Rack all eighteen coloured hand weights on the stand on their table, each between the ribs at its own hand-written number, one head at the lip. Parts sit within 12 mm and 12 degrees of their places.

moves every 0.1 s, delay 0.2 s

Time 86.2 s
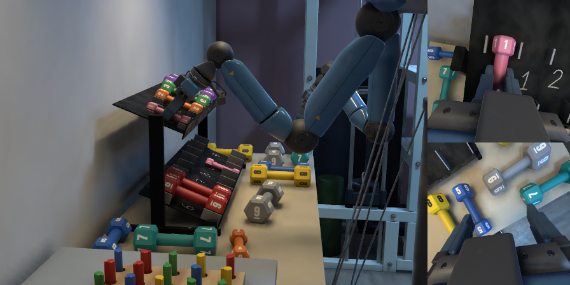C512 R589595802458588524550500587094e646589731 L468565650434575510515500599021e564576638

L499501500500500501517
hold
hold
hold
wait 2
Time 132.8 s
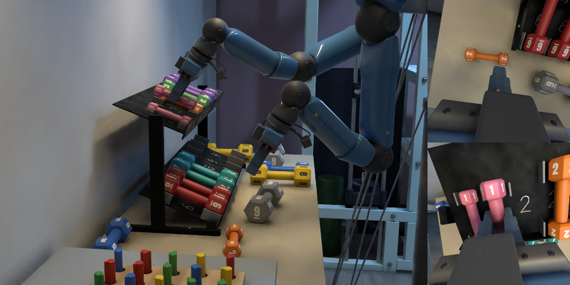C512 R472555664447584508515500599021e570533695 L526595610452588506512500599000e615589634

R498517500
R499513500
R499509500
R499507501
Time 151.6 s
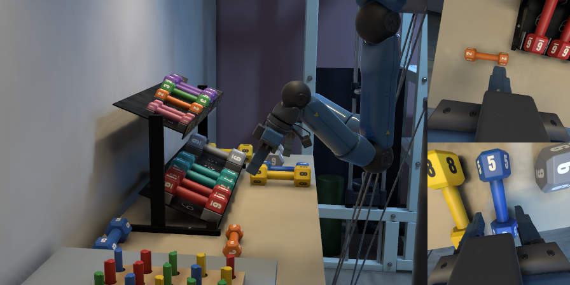C512 R572623780480598503518500598056e645589733 L527595610452588506512500599000e615589634

R495531501
R495526501
R496520501
R497514501
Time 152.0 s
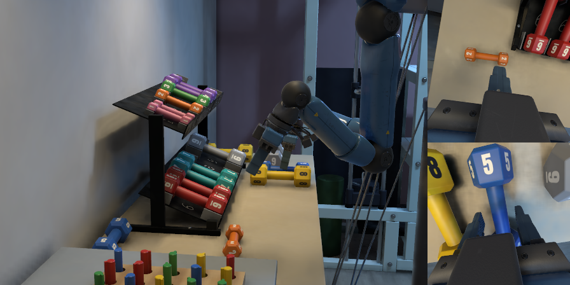C512 R570636781481598503519501598056e646589733 L526595610452588506512500599000e615589634

R499507500
hold
hold
R500499500500500500460
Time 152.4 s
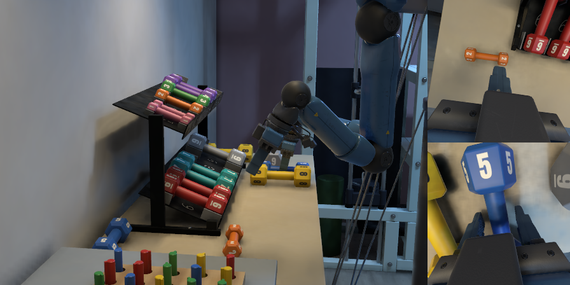C512 R569642781481598503519500598056e646589733 L526595610452588506512500599000e615589634

R500500500500500500460
R500500500500500500460
hold
R500499500500500500460
R500499500500500500470
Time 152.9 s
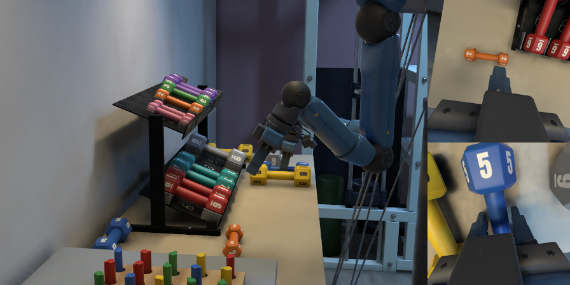C512 R569642781481598503519500598036e646589733 L526595610452588506512500599000e615589634

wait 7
R500498500
hold
hold
R500493500
R500488500
R499481500
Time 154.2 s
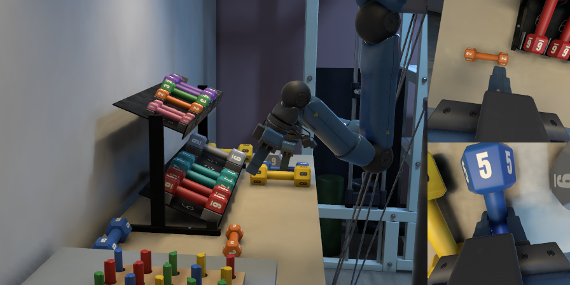C512 R569642781481598503519500598030e646589733 L526595610452588505512500599000e615589634

R499474501
R499468500
R498455500501500502500
R493445503501500505500
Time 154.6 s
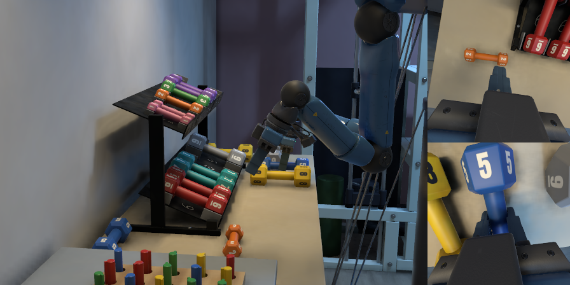C512 R569636781482598503519501598030e645589734 L526595611452588505512500599000e614589634

R487442506502500508500
R483443507502500510500
R479442509502500512500
R477442510503500513500
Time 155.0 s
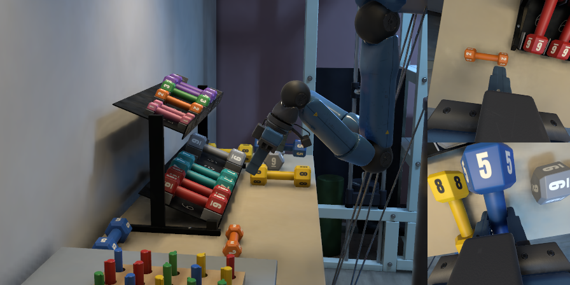C512 R565616783474597504519501598030e641589736 L526595611452588505512500599000e615589634

R475443510503500513500
R474444509503501513500
R473445510503501512500
R472447510503500511500
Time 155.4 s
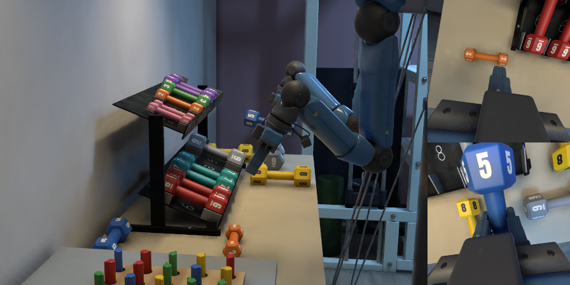C512 R554594788458590507519501598030e632588743 L526595611452588505512500599000e615589634

R470448510503499511500
R467451510502499509500
R465453510501499507500
R463456510501500505500
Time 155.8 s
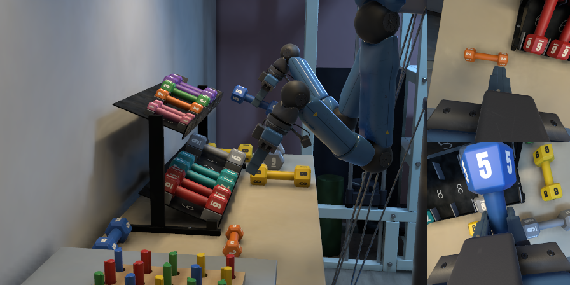C512 R540574793445583511519500598030e619584753 L526595611452588505512500599000e615589634

R461459510501500504500
R458463510501499502500
R457466510501499500500
R455470509501499499500
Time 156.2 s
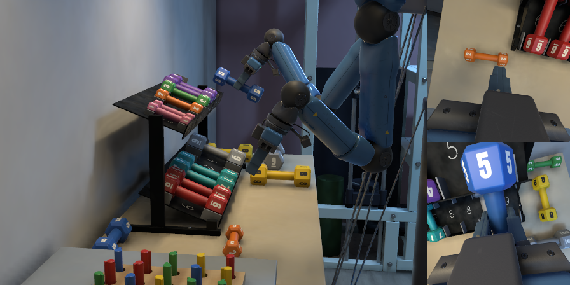C512 R522559798441580510518501598030e602574762 L526595611452588505512500599000e615589634

R455473509500499499500
R455477509500499498500
R459479508500499498500
R469483505500499498500
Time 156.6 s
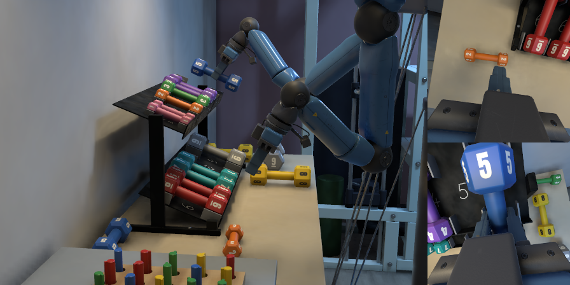C512 R500551803445583509517501599030e585559768 L526595611452588505512500599000e615589634

R480485503
R492487501501499501500
hold
hold
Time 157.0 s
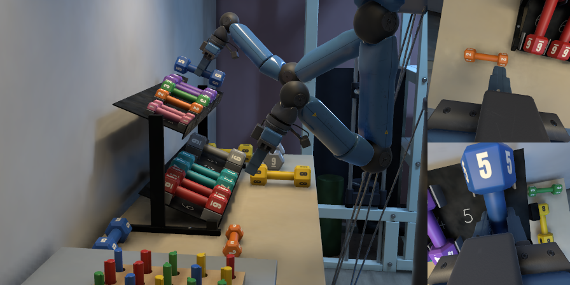C512 R486548806448585507515501599030e575546771 L526596611452588505512500599000e615589634

hold
hold
hold
R504490497
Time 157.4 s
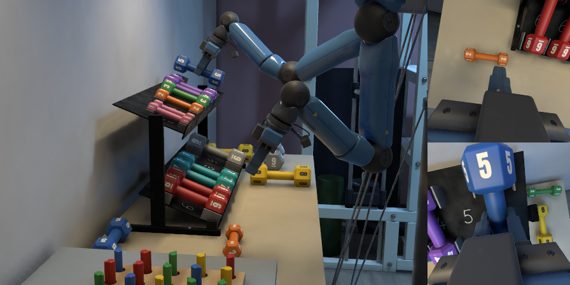C512 R487548806448585507515501599030e575545771 L526595611452588505512500599000e615589634

R505489496
hold
hold
hold
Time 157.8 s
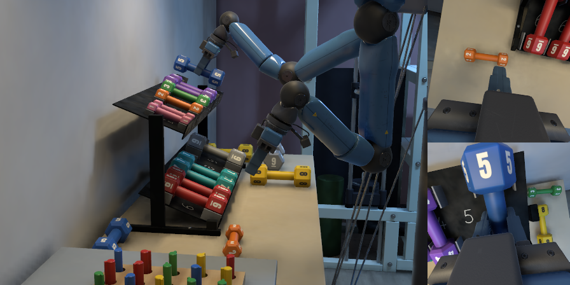C512 R487547805448585507515500599030e575545771 L526595611452588505512500599000e615589634

R502496497
R501502497501500502500
R500509497
R500512497
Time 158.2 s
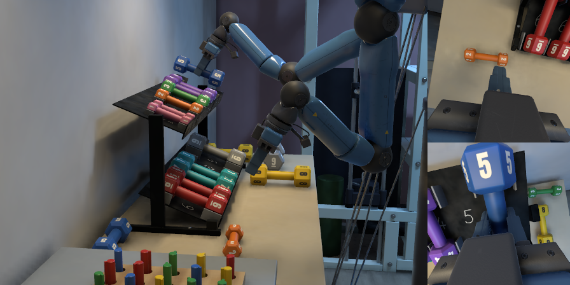C512 R486549805447585507515500599030e575545771 L526595611452588505512500599000e615589634

R501511497
R502507498
R502503498
R502499498
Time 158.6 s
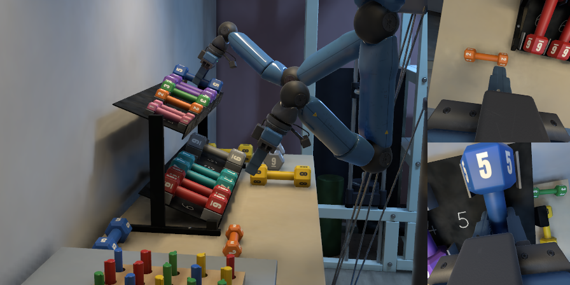C512 R485558805447584508515500599030e577549769 L526596611452588505512500599000e615589634

R503494498
hold
hold
hold
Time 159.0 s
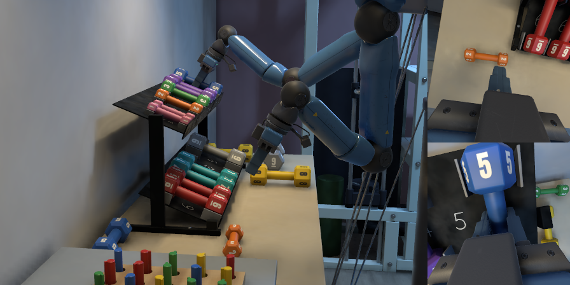C512 R485560805447584508515500599030e578550769 L526595611452588505512500599000e615589634

R501499499500500501516
hold
hold
hold
hold
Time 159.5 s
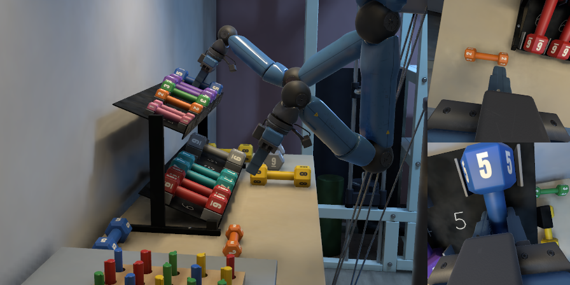C512 R485560805447584508515500599030e578550769 L527595610452588505512500599000e615589634

hold
hold
hold
hold
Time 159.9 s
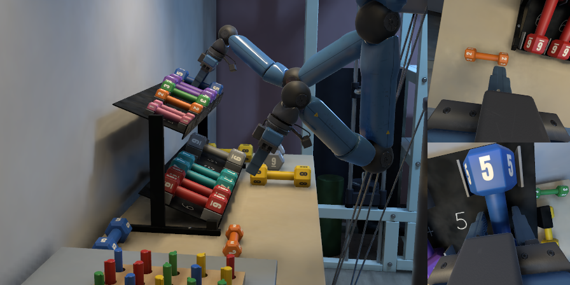C512 R485560805446584508515500599046e578551769 L526595610452588506512500599000e615589634

hold
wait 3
R500501501
R499502501
hold
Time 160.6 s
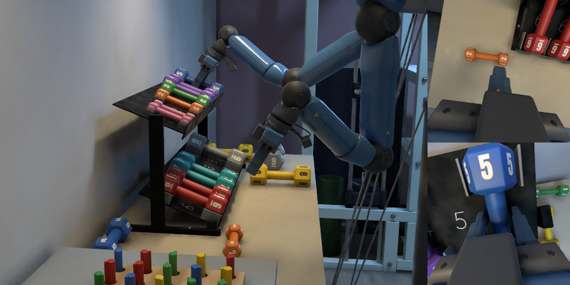C512 R485560805446584508515500599046e578551769 L526595610452588506512500599000e615589634

hold
hold
R504493500
R508487499
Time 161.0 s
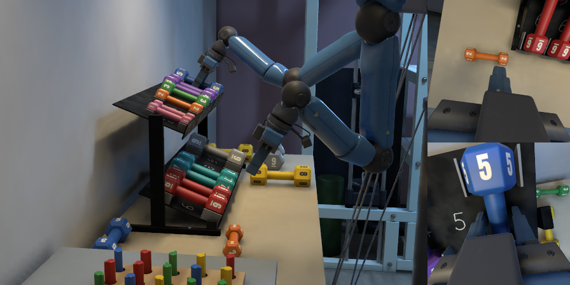C512 R484561805446584508515500599046e578551769 L526595610452588506512500599000e615589634

R513480498
R517475498500501500514
R522475505500504499500
R527479513500507499500
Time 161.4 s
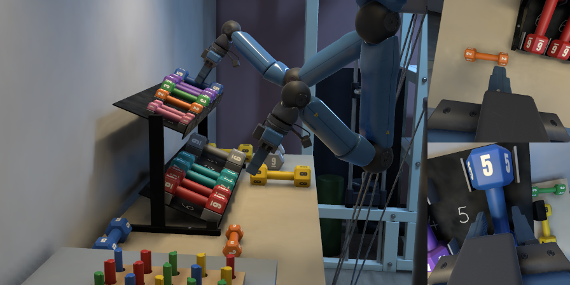C512 R489554804446584508515500599046e578551769 L526595610452588506512500599000e615589634

R532488522500512499500
R535498528500516499500
R535507529499518498500
R533513527499518497500
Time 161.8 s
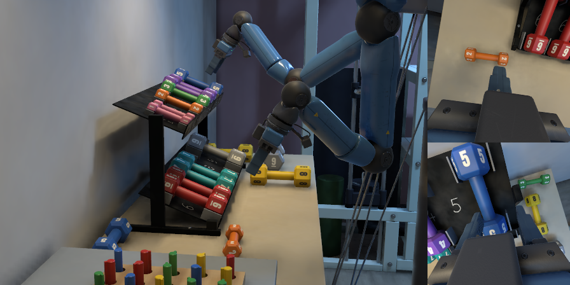C512 R501547811449584516529500596060e580552772 L526595610452588506512500599000e615589634

R531520524498518496500
R530524522498518496500
R529528520498518496500
R529531517497517496500
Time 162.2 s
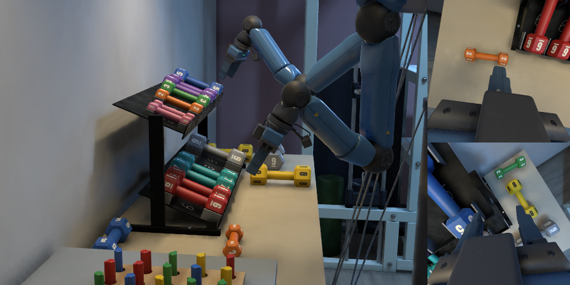C512 R516554823459587527554500584060e587557774 L527595610452588506512500599000e615589634

R528534515496517496500
R527535513496517496500
R527537510496517496500
R527538508495517496500
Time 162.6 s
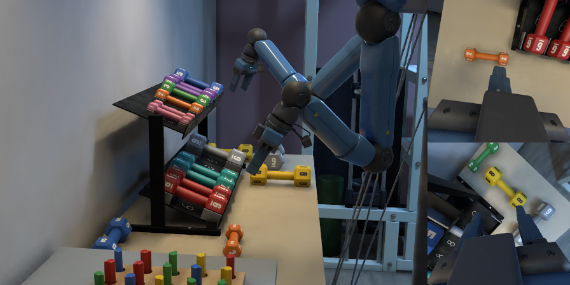C512 R529568831472591531575500567060e594564774 L527595610452588506512500599000e615589634

R526538508494517496500
R526538507494516496500
R526538506494516497500
R526537505493517498500
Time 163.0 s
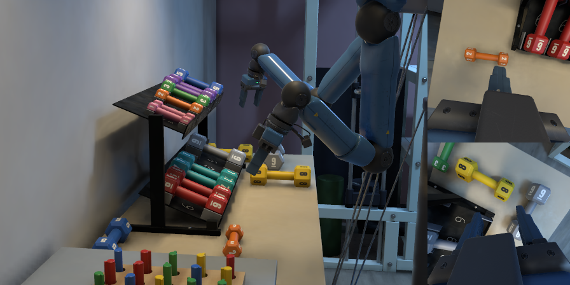C512 R540585834485594529589500545060e600569772 L526595610452588506512500599000e615589634

R526536505493517498500
R526536505493516498500
R526535505493516499500
R526534505493516499500
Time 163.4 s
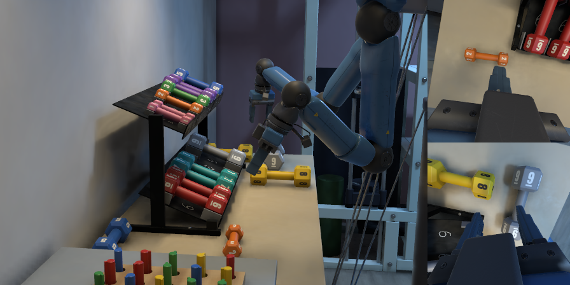C512 R552602837496598522598500521060e607573771 L526595610452588506512500599000e615589634

R526532505493516499500
R523530504494515500500
R518524503495511501500
R512516502497507500500
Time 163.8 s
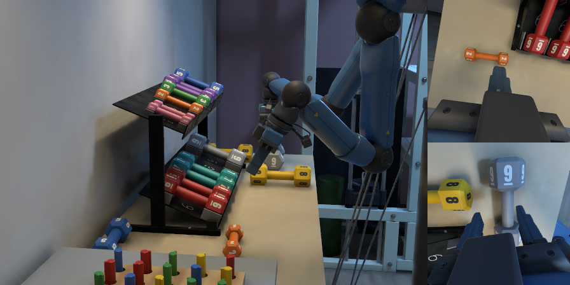C512 R563617839501599511600500496060e612575772 L526595610452588506512500599000e615589634

R506507501499504500500
hold
R500500500
hold
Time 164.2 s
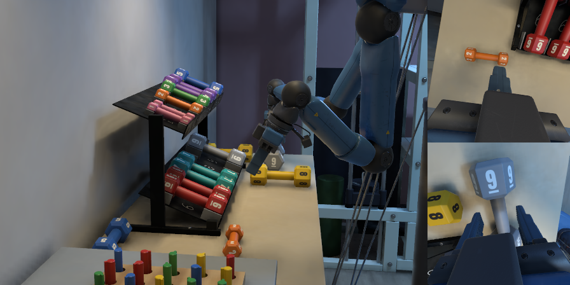C512 R568623840501600507599500486060e615576773 L527595610452588506512500599000e615589634

R500501500
R499507501
R499515501
R499525502500499500500
R500533503
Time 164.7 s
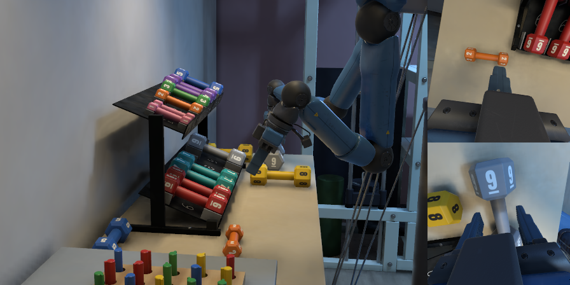C512 R568625840501600507599500486060e615576773 L527595610452588506512500599000e615589634

R500533504
R500528505
R501521504
R501514503
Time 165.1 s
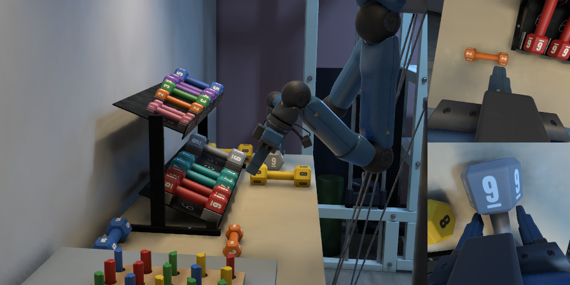C512 R567638841502600507599499487060e615575773 L526595610452588506512500599000e615589634

R500507502
hold
hold
R500499500500500500460
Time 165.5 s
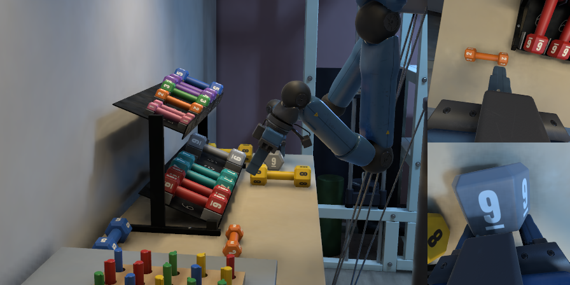C512 R568645843501600507599499487060e614574775 L526595610452588506512500599000e615589634

R501499500500500500460
R500500500500500500460
R500500500
R500499501500500501460
R500499501500500500460
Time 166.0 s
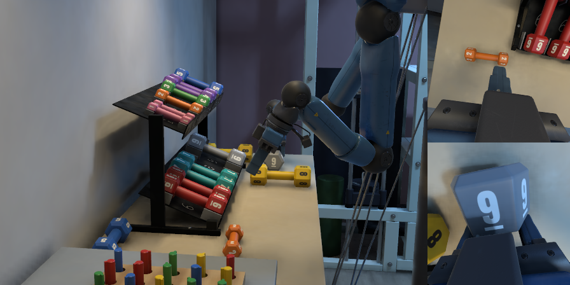C512 R568645843502600507599499487050e614574775 L527595610452588506512500599000e615589634

R499500501500500500490
R499500501500500500490
R500500501500500500490
hold
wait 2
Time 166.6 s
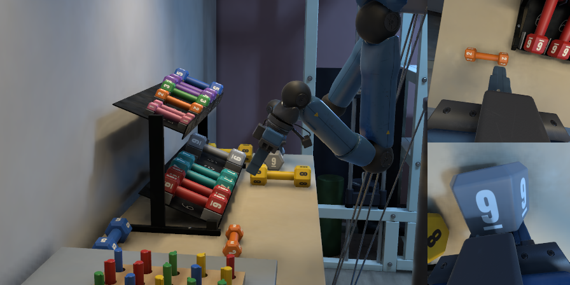C512 R568645842501600507599500487037e614574775 L527595610452588506512500599000e615589634

hold
R499495502501500500500
R499491501
R499487501504500500500
R499483501506500499500
R499480501510500499500
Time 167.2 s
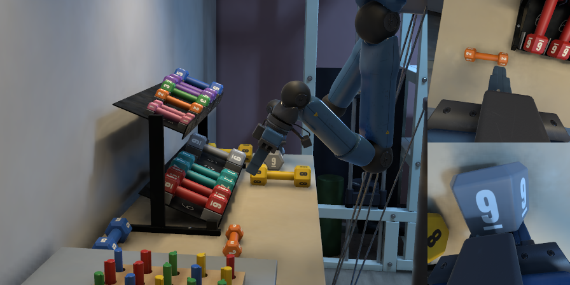C512 R568645842501600507599500487037e615575774 L526595611452588505512500599000e615589634

R499478501513500499500
R499479500513500499500
R499480500513500499500
R499473498514500498500
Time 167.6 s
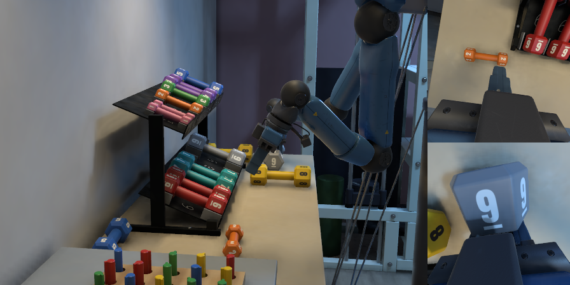C512 R568642842502599515599500487037e616577770 L526595611452588505512500599000e614589634

R499472497517500498500
R499473495519500498500
R499475493520500498500
R499476492521500498500
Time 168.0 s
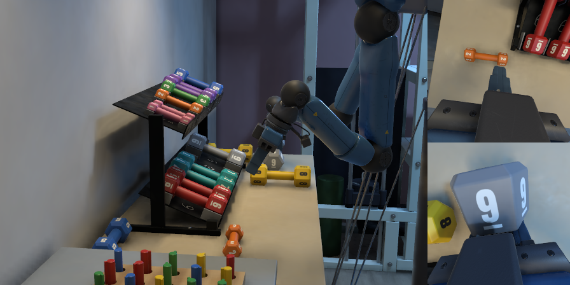C512 R567636842505594533599500488037e619581762 L526595611452588505512500599000e615589634

R499479491522500498500
R499481491521500498500
R499482490519500498500
R498478485517500498500
